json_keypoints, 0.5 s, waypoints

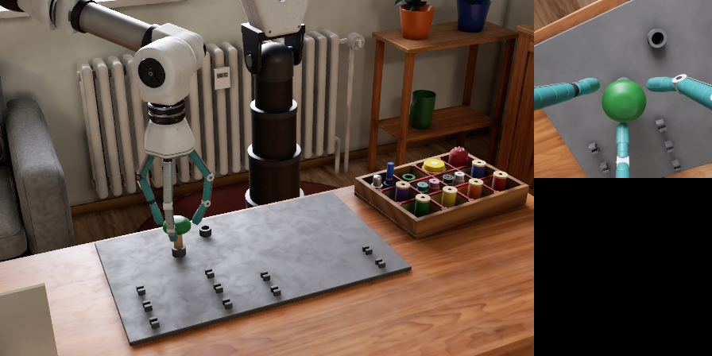R 441 -467 911, 0 0 -100, 86 50 0, 60, tips 0 -36 199, 32 19 199, -31 18 200. Base. Camera 1405 -830 1534, -77 44 -46, 50 87 -1
{"arm": {"points": [441.7, -467.4, 1031.0, 406.9, -487.4, 911.1, 476.0, -447.1, 911.0], "thumb": [0.0, -36.2, 199.3], "index": [31.9, 18.6, 199.3], "middle": [-31.4, 17.9, 199.6]}, "base": [0.0, 0.0, 0.000]}

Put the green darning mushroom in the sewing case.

{"arm": {"points": [441.9, -467.4, 1030.9, 412.7, -484.2, 910.9, 471.0, -450.2, 910.9], "thumb": [0.0, -29.8, 199.4], "index": [26.8, 15.9, 199.3], "middle": [-26.1, 14.4, 199.6]}, "base": [0.0, -0.1, 0.000]}
